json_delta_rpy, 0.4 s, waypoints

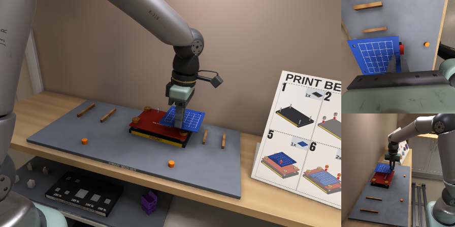R 417 -264 940, -1 -1 -100, -100 5 1, 11. Camera -142 -354 1261, 87 18 -46, 25 -96 9

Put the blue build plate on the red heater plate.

{"arm": {"position": {"x": -3.1, "y": 59.0, "z": 0.2}, "rotation": {"roll": 0.2, "pitch": -0.1, "yaw": -1.3}, "grip": 0.00}}
